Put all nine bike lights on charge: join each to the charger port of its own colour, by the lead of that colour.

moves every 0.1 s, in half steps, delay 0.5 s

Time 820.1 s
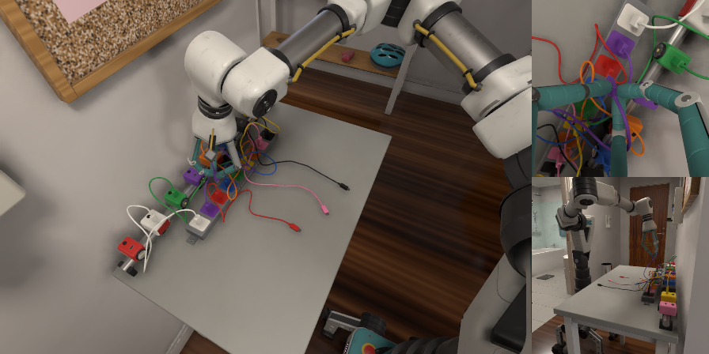C552 R463628359479597509415477547003t500483698i503500700m495500700e559552395

R473542520i470484483m530485484
R485526508t500520493i468484482m531484483
Rt500521492i467483481m532484482
Rt500522492i466482480m533483481
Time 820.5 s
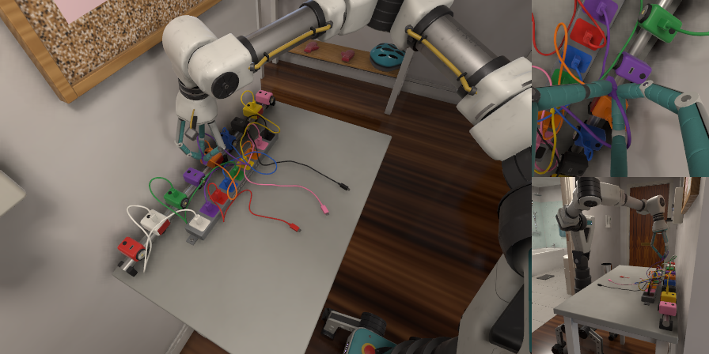C552 R453631372482598510414479547003t500484698i503500700m496500700e554553393

Rt500523491i465482479m534482480
R502498498t500524491i464481478m535482479
Rt500525490i463480477m537481478
R499498494502500502500t500526490i461479476m538480477
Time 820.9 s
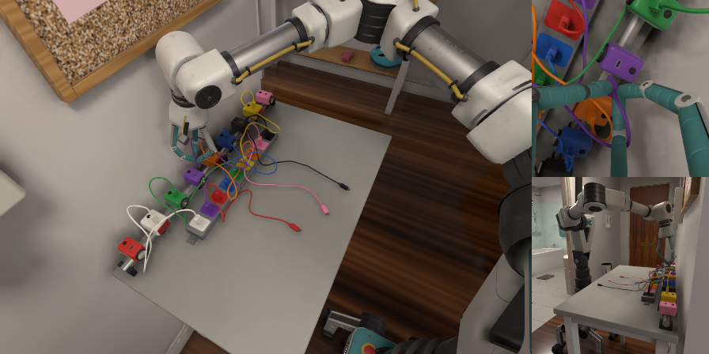C552 R447639377482598510414479547002t500484698i503500700m496500700e550558392

R499500490505498503500t500527489i460479475m539480476
R495504482511498506500t500528489i459478474m540479475
R493506479516498510500t500528488i459478473m541478474
R492510473518498512500
R492512475520498511500
